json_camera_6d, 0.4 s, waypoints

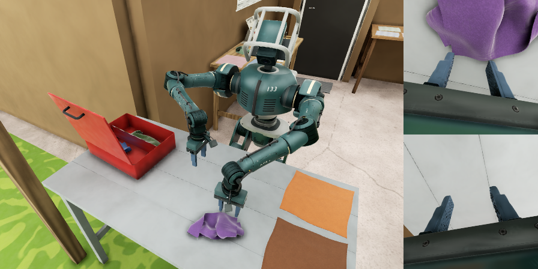R -11 106 1026, 2 80 60, -54 52 -67, 60. L 105 293 908, 1 79 61, -90 -25 34, 53. Base. Camera 833, -2 -80 -60
{"right": {"position": [-0.011, 0.106, 1.026], "rotation": [0.844, 0.309, -0.438, -0.536, 0.518, -0.667], "gripper": 0.060}, "left": {"position": [0.105, 0.293, 0.908], "rotation": [-0.427, 0.554, -0.714, -0.904, -0.254, 0.344], "gripper": 0.053}, "base": [0.000, 0.000, 0.000]}

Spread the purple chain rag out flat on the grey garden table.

{"right": {"position": [-0.011, 0.106, 1.026], "rotation": [0.844, 0.310, -0.437, -0.536, 0.519, -0.667], "gripper": 0.060}, "left": {"position": [0.103, 0.320, 0.932], "rotation": [-0.349, 0.575, -0.740, -0.937, -0.209, 0.280], "gripper": 0.053}, "base": [0.000, 0.000, 0.000]}
